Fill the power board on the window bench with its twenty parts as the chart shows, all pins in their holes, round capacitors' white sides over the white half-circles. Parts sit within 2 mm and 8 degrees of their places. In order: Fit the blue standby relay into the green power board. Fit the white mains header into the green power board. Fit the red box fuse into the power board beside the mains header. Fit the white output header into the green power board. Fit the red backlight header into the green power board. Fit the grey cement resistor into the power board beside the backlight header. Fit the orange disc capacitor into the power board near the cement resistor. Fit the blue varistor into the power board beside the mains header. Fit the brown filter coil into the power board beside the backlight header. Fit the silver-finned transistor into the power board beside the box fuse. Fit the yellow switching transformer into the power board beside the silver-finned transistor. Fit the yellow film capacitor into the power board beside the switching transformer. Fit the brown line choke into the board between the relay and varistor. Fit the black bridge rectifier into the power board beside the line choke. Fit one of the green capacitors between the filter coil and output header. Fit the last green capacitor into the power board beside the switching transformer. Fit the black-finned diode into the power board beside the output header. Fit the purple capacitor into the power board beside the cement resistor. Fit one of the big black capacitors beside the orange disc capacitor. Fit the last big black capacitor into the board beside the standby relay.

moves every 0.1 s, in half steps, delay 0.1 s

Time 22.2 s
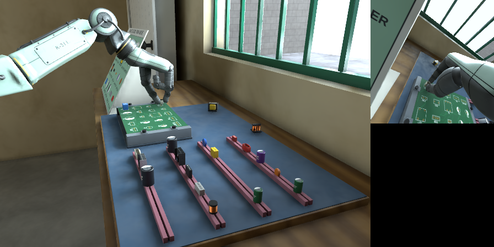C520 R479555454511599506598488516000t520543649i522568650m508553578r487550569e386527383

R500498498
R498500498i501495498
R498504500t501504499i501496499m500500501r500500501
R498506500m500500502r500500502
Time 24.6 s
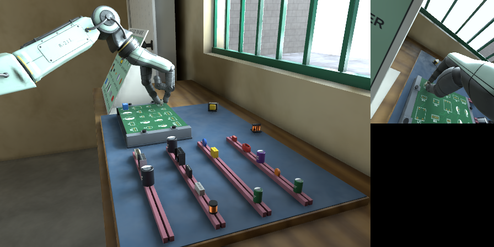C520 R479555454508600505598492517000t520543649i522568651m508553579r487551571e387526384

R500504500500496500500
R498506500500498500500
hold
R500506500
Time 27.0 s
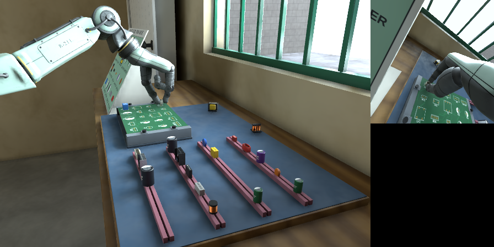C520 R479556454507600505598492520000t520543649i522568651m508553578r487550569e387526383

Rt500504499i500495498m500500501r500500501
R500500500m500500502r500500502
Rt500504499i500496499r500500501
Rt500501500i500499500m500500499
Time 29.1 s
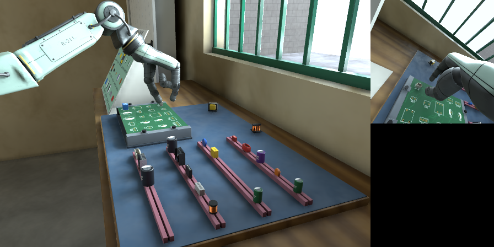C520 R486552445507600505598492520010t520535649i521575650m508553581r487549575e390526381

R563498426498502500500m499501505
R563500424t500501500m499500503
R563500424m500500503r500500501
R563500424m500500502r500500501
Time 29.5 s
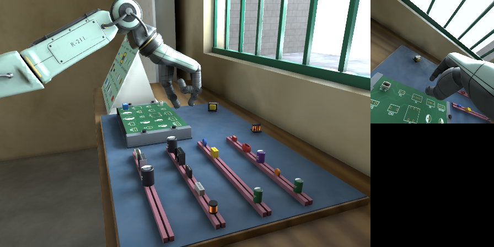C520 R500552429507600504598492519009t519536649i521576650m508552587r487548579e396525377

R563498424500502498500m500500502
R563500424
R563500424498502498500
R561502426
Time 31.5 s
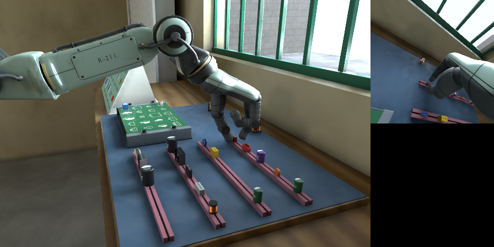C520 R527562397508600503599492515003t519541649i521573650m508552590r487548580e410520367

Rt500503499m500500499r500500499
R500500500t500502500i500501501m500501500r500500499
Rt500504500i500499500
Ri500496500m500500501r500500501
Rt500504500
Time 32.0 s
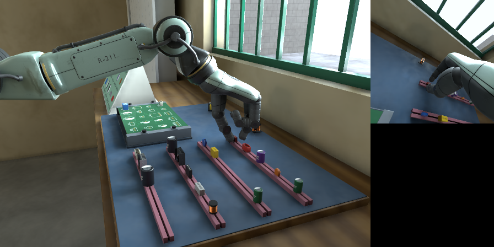C520 R527562397508600503599492515000t520544649i521572650m508553590r487548579e410520367

Rt500504500i501496500
Rt500500499i500499500
Rt500503499i500496499m500500498r500500498
Rt501505498i501494498m500499496r500500496
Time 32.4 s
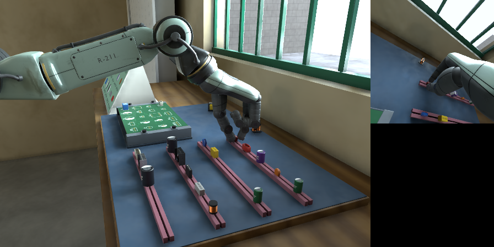C520 R527562397508600503599492515000t520545649i522569650m508552590r487548580e410520367

hold
Rt501506498m500500496r500500496
Rt500506498m500500496r500500497
Rm500500496r500500497
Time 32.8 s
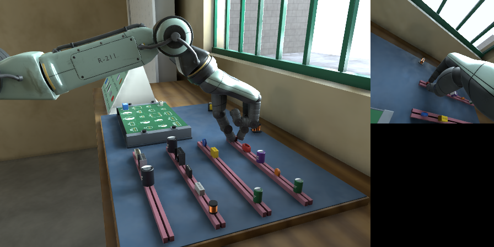C520 R527562397508600503599492515000t520546648i522568650m508552585r487548575e410520367

Rm500500496r500500497
hold
R500496500m500500497r500501497
R497480504
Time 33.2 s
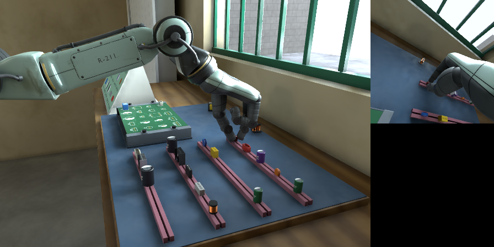C520 R527562397508600503599492515000t520546648i522568650m508552581r487549572e410520367

R491462509500500498500m500501498r500501498
R472454528501500496500r500502499
R450460552501498496500
R436476568501496494500
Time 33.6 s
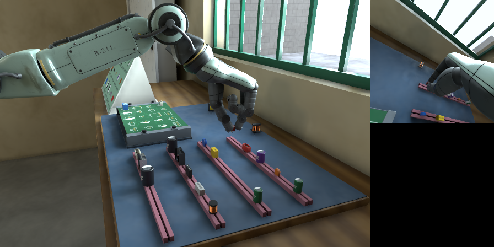C520 R523554401510599504598489515000t520546648i522568650m508553578r487551569e406522369

R429490575501496494500
R425498576503496494500
R426502576503496494500
R427502574503496494500
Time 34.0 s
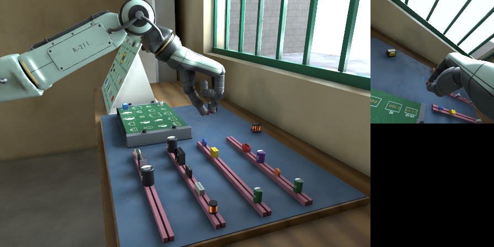C520 R507551417516599505597484517000t520546648i522568650m508553578r487551569e393527372

R427502574503496494500
R429502573503496494500
R431502571503496494500
R441506562503496496500
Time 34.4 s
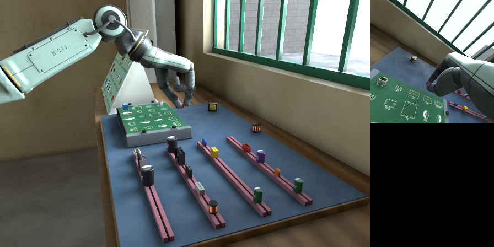C520 R492551433521598507596478519000t520546648i522568650m508553578r487551569e383530373

R450510552503496496500
R467514534
R481518518502498500500
R493514507
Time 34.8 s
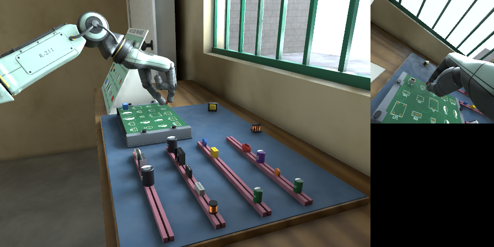C520 R482554443523597509595476521000t520546648i522568650m508553578r487551569e379531374

hold
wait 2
R500500500
R500502500
R500506500
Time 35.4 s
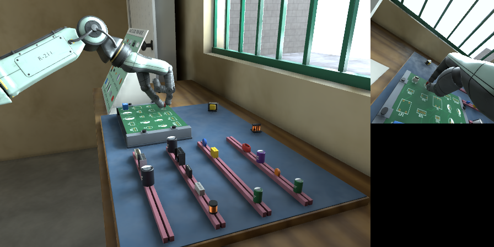C520 R482555444523597510595476521000t520546648i522568650m508553578r487551569e379531373

R500506500
R500504500
Rt501505499m500500499
hold
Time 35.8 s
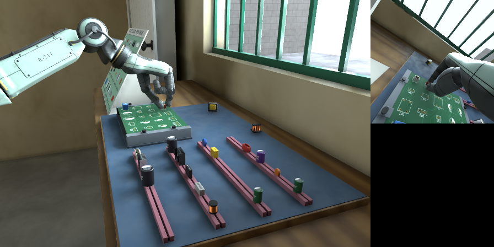C520 R482556444523597510595476521000t520546648i522568650m508553578r487551569e378531373

hold
hold
R500504500
hold
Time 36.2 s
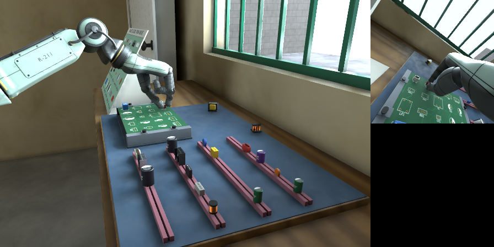C520 R482556444523597510595476521000t520547648i522569650m508553578r487551569e378531373

hold
R502500500
R500496500500500498500
R500496500503500494500
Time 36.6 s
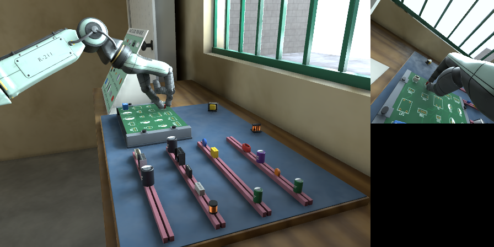C520 R482556444523597510595475521000t520546648i522569650m508553578r487551569e378531373

R498498498507500491500
R498504498505500493500
R498508498
hold
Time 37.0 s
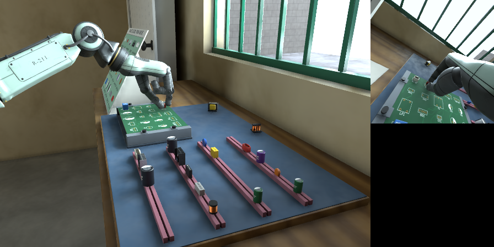C520 R481556444527595513593470521000t520547648i522569650m508553578r487551569e376532371

hold
R500502500500500500500
R500498500
R502498500495500503500
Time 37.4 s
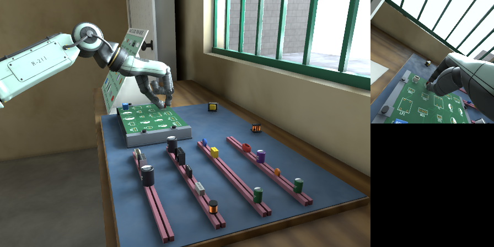C520 R481556444528595513593470520000t520546648i522569650m508553578r487551569e376532371

R502500502493500507500
R502502502
R500506502
R498506500500500502500
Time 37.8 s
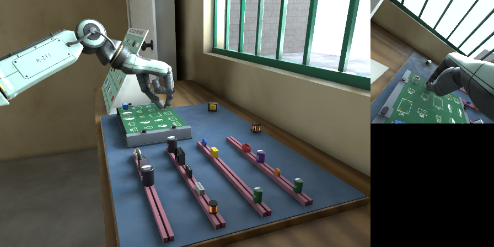C520 R482556444525596510594474521000t520547648i522569650m508553578r487551569e378531373

hold
hold
hold
R500502500
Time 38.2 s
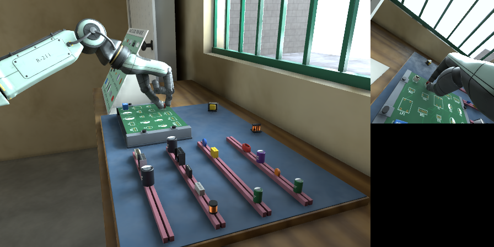C520 R481556444524597510594474521000t520547648i522568650m508553578r487551569e378531373

R500498500
R502498500497500506500
R504498501494500513500
R506498501494500515500
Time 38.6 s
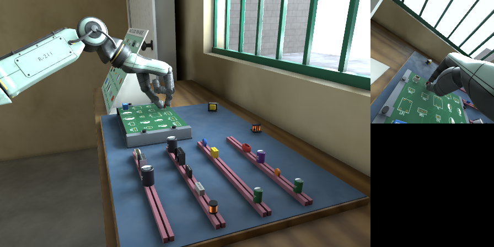C520 R481555444519598508595479522000t520546648i522568650m508553578r487551569e380530375

R504500501496500516500
R502502500
R500506500
hold
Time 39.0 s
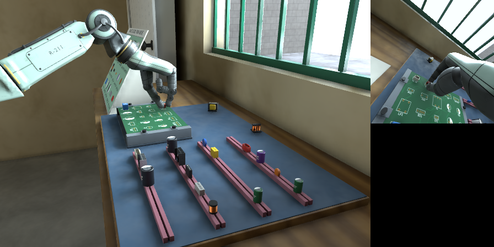C520 R482556444513599506597486522000t520546648i522568650m508553578r487551569e383529377

hold
R500500500
R502496500
hold
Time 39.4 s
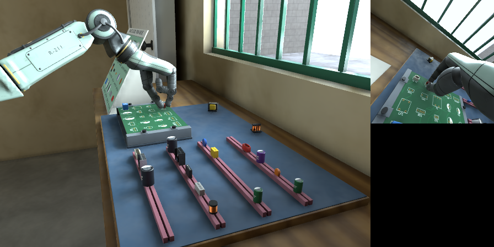C520 R482555444513599506597486522000t520546648i522568650m508553578r487551569e383529377

R498498500
R498502500
R500506500
R500506500
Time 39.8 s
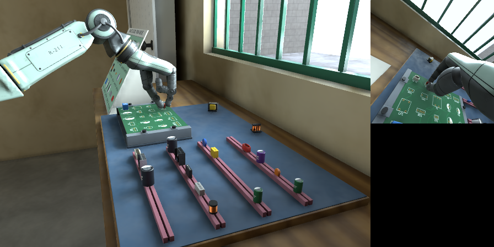C520 R482556444513599506597486522000t520546648i522568650m508553578r487551569e383529377

hold
hold
R500500500t501502499i500497499
R500498500t500499500i500499500
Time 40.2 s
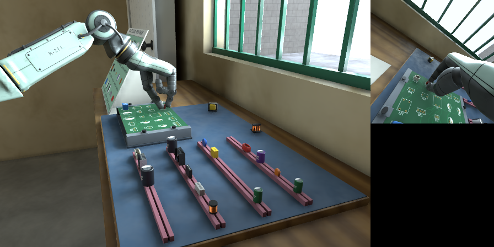C520 R482556444513599506597486522000t520546648i522568650m508553578r487551569e383529377

Ri500501500
hold
Rt500499500i500502500
hold
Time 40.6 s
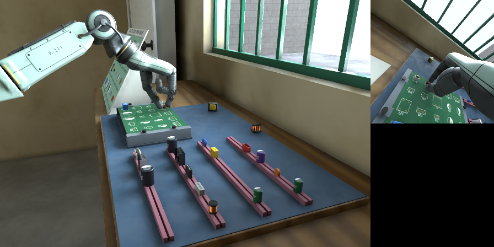C520 R482556444513599506597486522000t520545649i522570650m508553578r487551569e383529377

Rt500498500i500503500
Rt500497500m500500502r500499503
Rt500498500i499500500r500498506
Rt500496500i499502500m500499508r500498507
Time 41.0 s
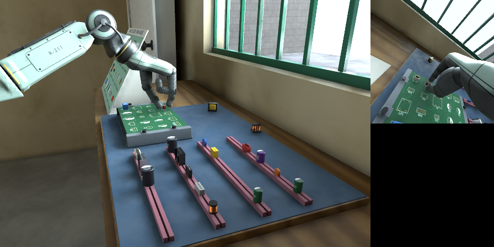C520 R482556444513599506597486522002t520542649i522572650m508553579r487550572e383529377

Rr500499506
Rm500500506
hold
Rt500499500m500500502
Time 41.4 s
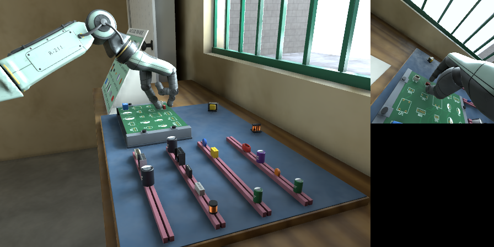C520 R482556444513599506597486522005t520539648i521574650m508552587r487549578e383529377

Rt500499500
R500498500
R499488492t500499500
R499474480500500502500t500498500i500501500m500500501
R495476451t500496500i500503500r500499501
R491484422498502502500t500497500m500500502
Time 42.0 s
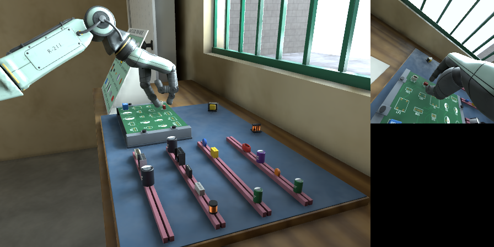C520 R481552441512599506597487522006t520538648i521574650m508552588r487549578e383530375

R489492406
R488496399498500502500r500500501
R488500399497500504500
R490502400
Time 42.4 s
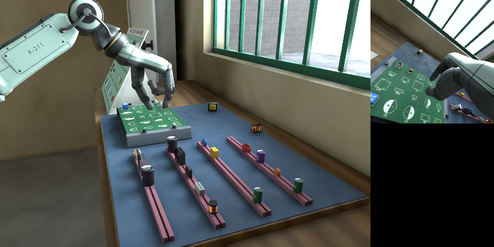C520 R479551420511599505597488522010t519535648i521577650m508552590r487548579e375533365

R490502398497502504500
R488502397
R488502399497500504500
R489504404
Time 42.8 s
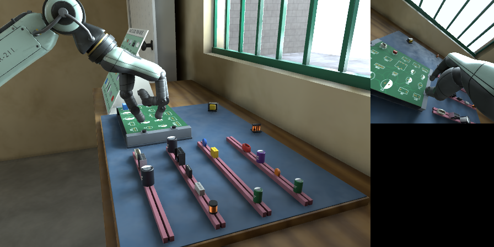C520 R476551397509599504597490521010t519535648i521577650m508552590r487548580e368534359

R492512416498502502500
R492520430
R494524457
R497528479498500502500
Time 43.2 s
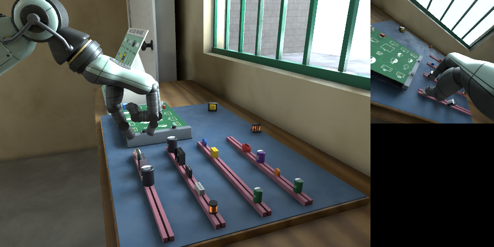C520 R474554380508600504597491521010t519535648i521577650m508552590r487548580e363535356

R499520494
hold
hold
R500500500
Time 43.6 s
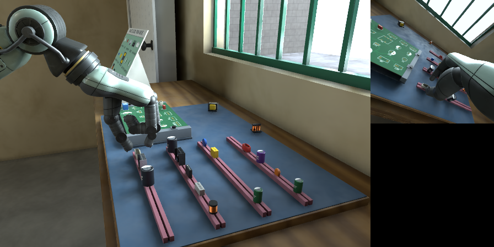C520 R474557378507600503597492521010t519535648i521577650m508552590r487548580e362535356

hold
R500506500
R498512500t500501500
R498514500t500502500i500498500
R498514500t500500501i499500500
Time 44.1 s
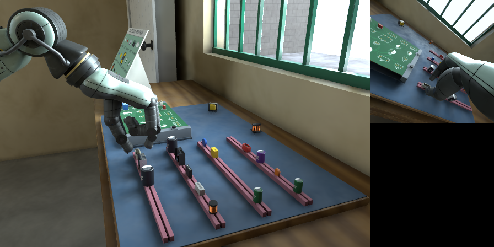C520 R474559378507600503597492521010t520536648i521577650m508552590r487548580e361535356

R500514500t500503500i500497500
R500510500r500500499
Rt500502500i500499500r499500500
R500502500r499500500
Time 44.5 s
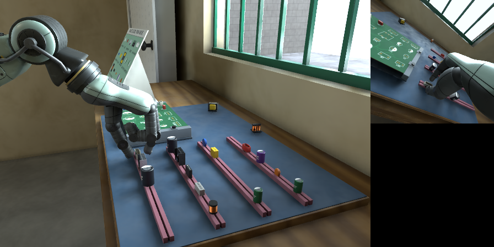C520 R474561378507600503597492521006t520538649i521574650m508552590r487548579e360535356

Rt500504499i500496499m500500499r500500499
Rt500501500i500499500m499500500r501500500
Rt500504500i501497500
Rt499503500i500497500r500500501
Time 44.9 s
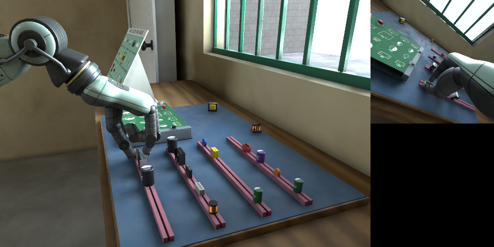C520 R474562378507600503597492521003t520540648i521572650m508552589r487548579e360535356

Rt500505500i500496500
Rt500505500i500496500
Rt500501500i500499500
Rt501504498i501496498m501500498r500500498
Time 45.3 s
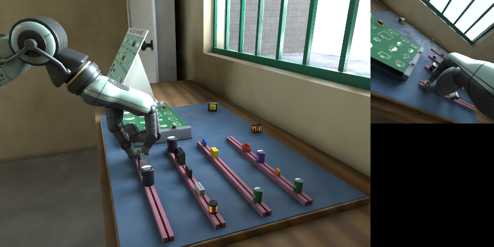C520 R474561378507600503597492521000t519543649i521570650m507552589r487548580e360535356

Rt501505498i501495498m501500496r500500496
Rt501507498i501494498
Rm500500496r500500496
Rm500500496r500500497
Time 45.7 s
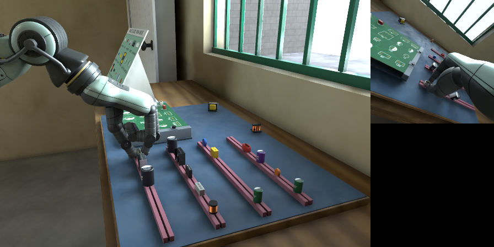C520 R474561378507600503597492521000t520544648i522569650m508552586r487548576e360535356

Rm500500496r500500497
Rm500500496r500501497
hold
R500492500m500501497r500501497
